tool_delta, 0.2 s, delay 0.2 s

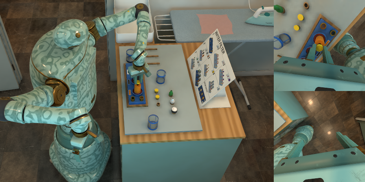R -184 1194 691, 0 100 0, -28 0 -96, 110. L 49 1405 1255, 0 100 0, -91 0 -41, 23. Base. Camera 2427, 2 77 64, 100 -3 0

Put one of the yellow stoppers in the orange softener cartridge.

R500500500 L501501509500500500498 B500500500
